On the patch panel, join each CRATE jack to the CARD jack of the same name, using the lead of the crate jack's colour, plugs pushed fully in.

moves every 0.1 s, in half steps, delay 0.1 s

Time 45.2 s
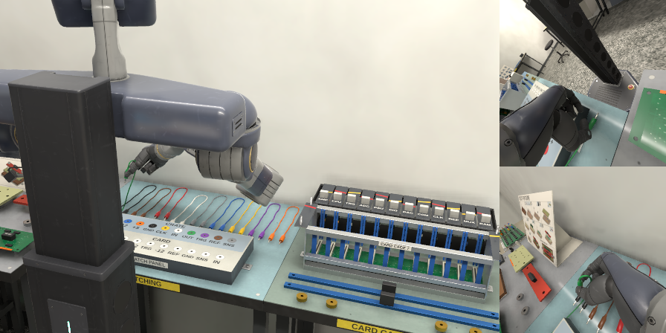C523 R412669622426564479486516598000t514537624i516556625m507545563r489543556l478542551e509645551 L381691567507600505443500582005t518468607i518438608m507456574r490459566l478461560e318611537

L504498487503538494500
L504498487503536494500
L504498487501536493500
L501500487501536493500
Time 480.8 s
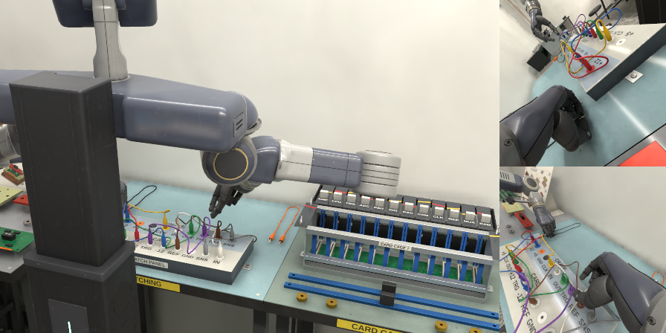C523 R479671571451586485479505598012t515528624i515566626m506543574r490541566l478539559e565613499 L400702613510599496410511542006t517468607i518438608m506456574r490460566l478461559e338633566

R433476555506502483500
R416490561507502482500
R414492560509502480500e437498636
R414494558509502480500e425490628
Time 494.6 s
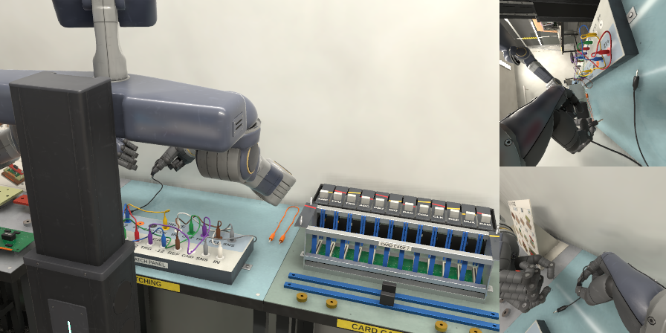C523 R431670631426563479486516598000t514537624i517556625m506545563r490543556l478542551e516643550 L418666626574561527466500594006t517468607i518438608m506457574r490460566l479461559e341633570

L501500496497496506500
L500504494494490511500
L499510493491484520500
L497512492487480524500
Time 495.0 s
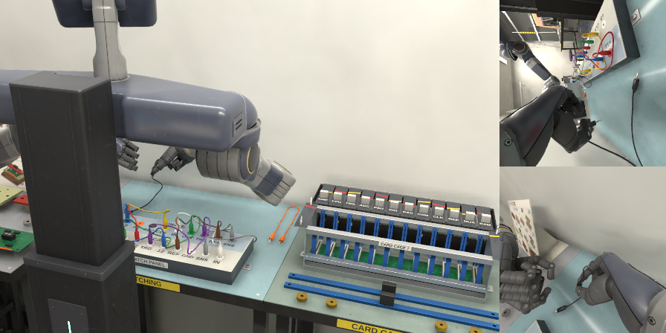C523 R431670631426563479486516598000t514537624i517556625m506545563r490543556l478542551e516643550 L418667625569566528461501592006t517468607i518438608m506457574r490460566l479461559e340633570

L496512493486476525500
L494514491486476525500e490478501
L496516490486476525500e492478503
L497518492484476524500e496480507
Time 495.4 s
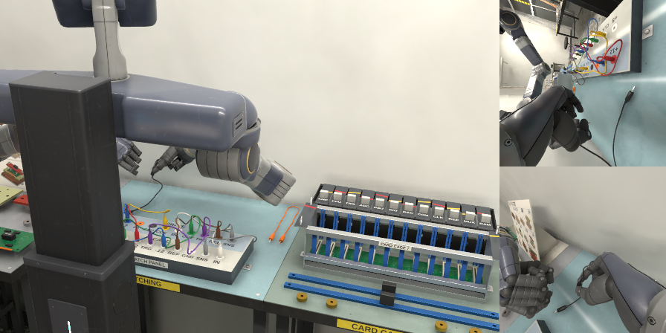C523 R431670631426563479486516598000t514537624i517556625m506545563r490543556l478542551e516643550 L416671624550581531445501584006t517468607i518438608m506457574r490460566l479461559e338629569

L496520493483474523500e499480510
L496520493482474521500
L496520490482474521500
L496522490480474520500
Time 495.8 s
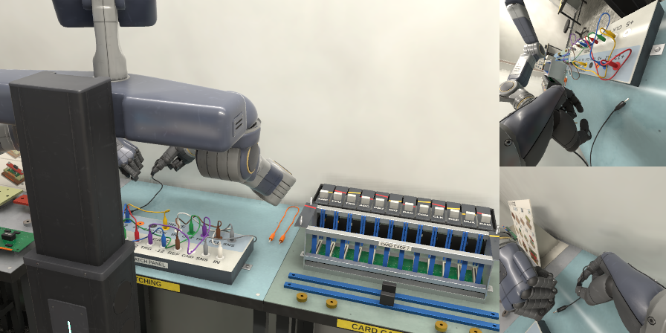C523 R431670631426563479486516598000t514537624i517556625m506545563r490543556l478542551e516643550 L414676623529592527430501571006t517468607i518438608m506457574r490460566l479461559e337625570

L494524491480474517500
L494528491480472517500
L494530491480472514500
L494530491482470513500e504496507
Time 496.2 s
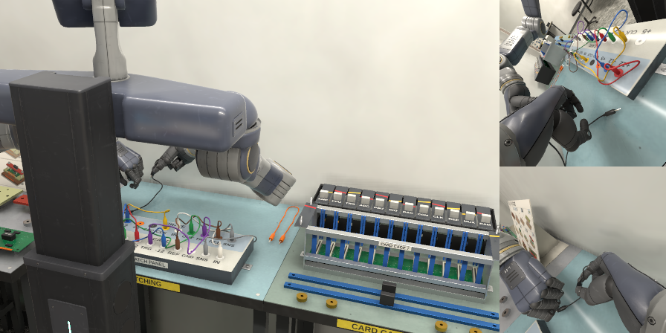C523 R431670631426563479486516598000t514537624i517556625m506545563r490543556l478542551e516643550 L412682621511598516417501555006t517468607i518438608m506457574r490460566l479461559e338624572

L494532491480470511500
L494530491482472510500
L494524491486478508500
L497516494491486506500
